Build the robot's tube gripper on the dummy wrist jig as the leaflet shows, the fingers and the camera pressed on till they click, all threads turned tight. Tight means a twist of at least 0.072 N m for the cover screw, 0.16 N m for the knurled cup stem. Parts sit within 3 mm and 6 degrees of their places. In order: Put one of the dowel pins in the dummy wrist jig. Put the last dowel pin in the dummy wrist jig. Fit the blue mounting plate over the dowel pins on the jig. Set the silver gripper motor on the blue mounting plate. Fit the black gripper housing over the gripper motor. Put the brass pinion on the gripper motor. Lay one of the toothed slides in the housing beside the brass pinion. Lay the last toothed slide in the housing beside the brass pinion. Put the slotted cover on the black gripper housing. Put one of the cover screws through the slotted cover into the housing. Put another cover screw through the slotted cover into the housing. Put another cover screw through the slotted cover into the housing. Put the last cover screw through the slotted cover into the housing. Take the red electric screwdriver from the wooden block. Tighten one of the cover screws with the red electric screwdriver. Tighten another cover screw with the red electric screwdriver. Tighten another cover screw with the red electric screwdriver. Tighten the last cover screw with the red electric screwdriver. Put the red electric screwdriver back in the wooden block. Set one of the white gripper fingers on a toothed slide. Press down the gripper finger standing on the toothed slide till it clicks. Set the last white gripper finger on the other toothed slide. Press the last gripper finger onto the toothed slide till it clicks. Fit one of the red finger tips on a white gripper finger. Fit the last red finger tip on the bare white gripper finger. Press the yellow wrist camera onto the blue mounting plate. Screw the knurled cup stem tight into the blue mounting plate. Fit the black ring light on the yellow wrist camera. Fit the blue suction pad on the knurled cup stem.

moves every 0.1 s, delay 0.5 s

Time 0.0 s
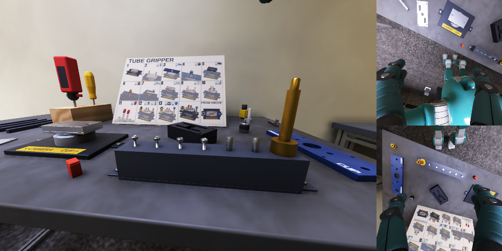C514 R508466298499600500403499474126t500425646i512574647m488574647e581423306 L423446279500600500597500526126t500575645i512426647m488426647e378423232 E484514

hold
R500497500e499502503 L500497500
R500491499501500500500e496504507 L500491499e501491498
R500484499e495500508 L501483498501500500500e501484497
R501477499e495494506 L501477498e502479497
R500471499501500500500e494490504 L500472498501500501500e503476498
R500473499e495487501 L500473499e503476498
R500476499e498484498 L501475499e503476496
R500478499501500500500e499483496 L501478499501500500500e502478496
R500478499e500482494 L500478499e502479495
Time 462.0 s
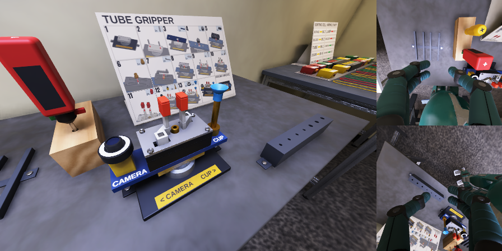C537 R582491284500600500468500405034t500474645i512525647m488525647e633445231 L417491286500600500587500550035t500527645i512474647m488474647e368433229 E500538

hold
hold
hold
hold
hold
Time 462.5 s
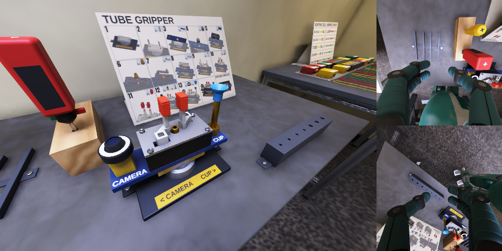C537 R582491284500600500468500405034t500474645i512525647m488525647e633445231 L417491286500600500587500550035t500527645i512474647m488474647e368433229 E500538

done
